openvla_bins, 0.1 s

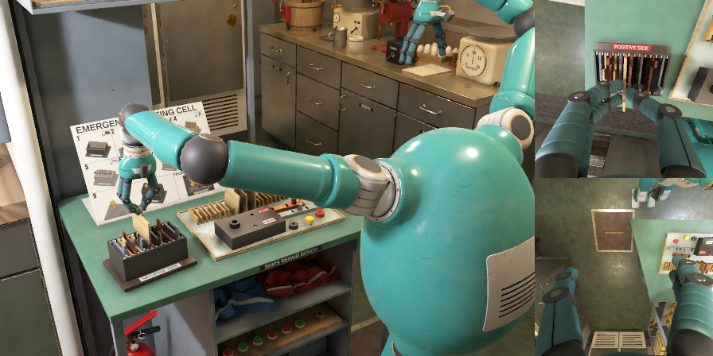R 439 -346 1546, 1 90 44, -84 25 -49, 126, tips 0 -75 146, 12 74 147, -12 74 147. L -313 69 1349, -8 87 49, 81 -23 54, 0, tips 0 9 145, 12 -8 146, -12 -7 146. Base. Camera 843, -1 -89 -45

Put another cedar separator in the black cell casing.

128 128 128 128 128 128 255 128 128 128 128 128 128 128 128 128 128 131 129 130 129 128 0 128 128 128 128 128 128 128 128 128 128 128 128
